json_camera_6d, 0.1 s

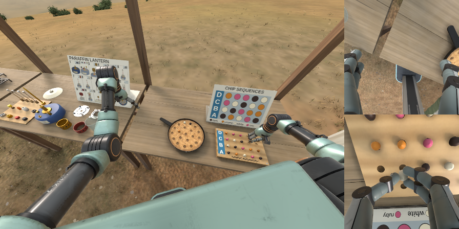R 547 173 774, 0 61 79, -98 -14 11, 5, tips 0 -12 145, 12 10 146, -12 10 147. L -283 -34 690, 0 61 79, 97 -19 14, 126, tips 0 75 145, 12 -74 147, -12 -74 147. Base. Camera 793, 0 -61 -79
{"right": {"position": [0.547, 0.173, 0.774], "rotation": [-0.182, 0.780, -0.599, -0.983, -0.144, 0.110], "gripper": 0.005, "thumb": [0.000, -0.012, 0.145], "index": [0.012, 0.010, 0.146], "middle": [-0.012, 0.010, 0.147]}, "left": {"position": [-0.283, -0.034, 0.690], "rotation": [-0.235, -0.769, 0.595, 0.972, -0.186, 0.144], "gripper": 0.126, "thumb": [0.000, 0.075, 0.145], "index": [0.012, -0.074, 0.147], "middle": [-0.012, -0.074, 0.147]}, "base": [0.000, 0.000, 0.000]}

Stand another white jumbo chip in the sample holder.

{"right": {"position": [0.547, 0.176, 0.778], "rotation": [-0.182, 0.781, -0.598, -0.983, -0.144, 0.111], "gripper": 0.000, "thumb": [0.000, -0.003, 0.142], "index": [0.012, 0.003, 0.144], "middle": [-0.012, 0.003, 0.144]}, "left": {"position": [-0.283, -0.034, 0.690], "rotation": [-0.235, -0.768, 0.595, 0.972, -0.187, 0.143], "gripper": 0.126, "thumb": [0.000, 0.075, 0.145], "index": [0.012, -0.074, 0.147], "middle": [-0.012, -0.074, 0.147]}, "base": [0.000, 0.000, 0.000]}
